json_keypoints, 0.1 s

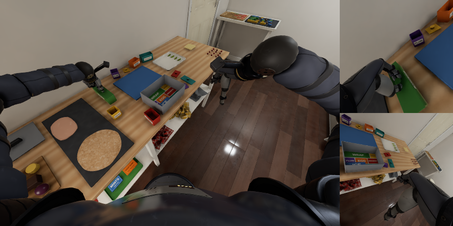R 443 -211 251, 0 0 -100, 100 0 0, 96, tips 15 -12 123, 21 106 124, 4 106 125, -13 107 122, -28 104 102. L 675 403 71, 2 -4 -100, -76 -65 1, 13, tips 14 -30 124, 24 -57 125, 6 -59 124, -10 -43 56, -22 -42 51. Base. Camera 118 -5 570, 57 -3 -82, -5 -100 0
{"right": {"points": [442.8, -211.3, 370.6, 385.0, -211.2, 250.5, 501.0, -211.3, 250.7], "thumb": [14.9, -12.0, 123.1], "index": [21.1, 105.6, 124.2], "middle": [3.9, 106.3, 125.3], "ring": [-12.5, 106.7, 121.6], "little": [-28.2, 104.3, 102.2]}, "left": {"points": [672.6, 408.7, 191.0, 662.4, 392.7, 71.3, 687.6, 414.0, 70.9], "thumb": [13.7, -29.5, 124.2], "index": [23.6, -56.5, 125.2], "middle": [5.9, -58.6, 124.3], "ring": [-10.1, -43.3, 55.6], "little": [-22.0, -42.0, 51.1]}, "base": [0.0, 0.0, 0.000]}

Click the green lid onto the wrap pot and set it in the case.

{"right": {"points": [446.0, -209.6, 369.9, 387.9, -209.6, 250.0, 503.9, -209.7, 249.9]}, "left": {"points": [673.4, 408.4, 186.9, 666.3, 397.0, 67.2, 681.6, 409.9, 66.7], "thumb": [15.5, -40.6, 121.5], "index": [22.5, -51.8, 123.5], "middle": [5.8, -55.5, 123.5], "ring": [-10.2, -43.6, 55.3], "little": [-21.6, -42.1, 51.3]}}
